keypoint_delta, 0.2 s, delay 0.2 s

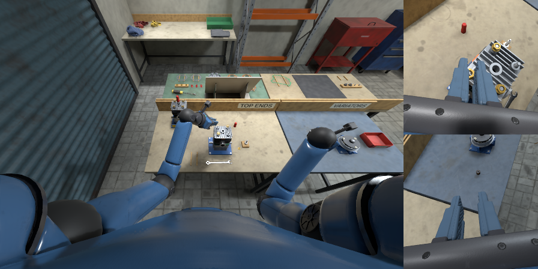R 565 529 327, 70 62 35, 45 0 -89, 24. L 75 613 502, 63 66 40, 54 0 -84, 12. Base. Head 0 56. Camera 852, 0 83 56, 100 0 0

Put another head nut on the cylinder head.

R500500500 L519509501502498496509498489 B500500500 E500500
